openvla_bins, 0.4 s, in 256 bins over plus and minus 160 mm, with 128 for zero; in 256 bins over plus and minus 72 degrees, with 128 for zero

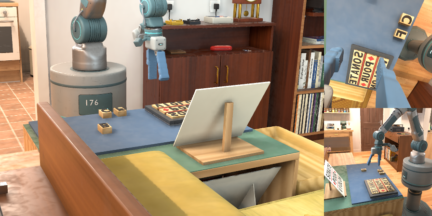R -32 -117 1667, -1 96 28, -45 -26 86, 80. Base. Camera 515, 2 -96 -28

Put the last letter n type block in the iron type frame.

121 126 121 128 128 128 226 128 128 128
